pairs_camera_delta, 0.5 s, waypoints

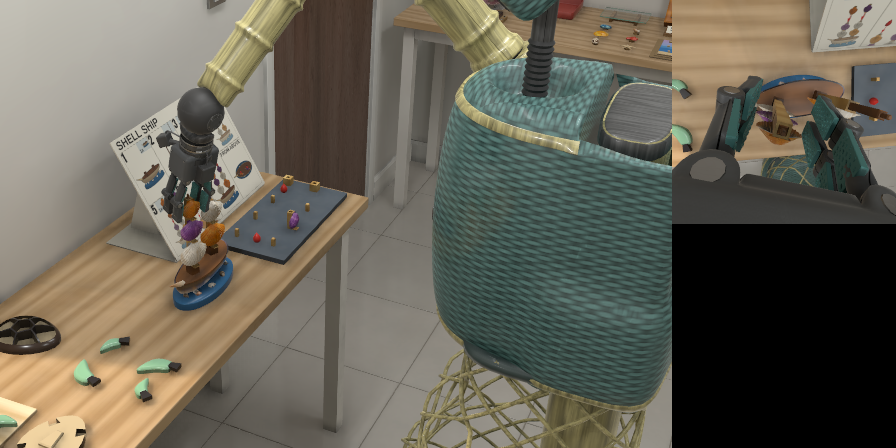R -300 -40 1869, -22 73 65, 71 -34 62, 54. Base. Camera 1134, 2 -86 -50

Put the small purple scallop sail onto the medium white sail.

position x=+13 y=-30 z=-25 rotation rx=+0.3 ry=-2.1 rz=-1.1 | base forward=+0 left=+0 turn_left=+0.0
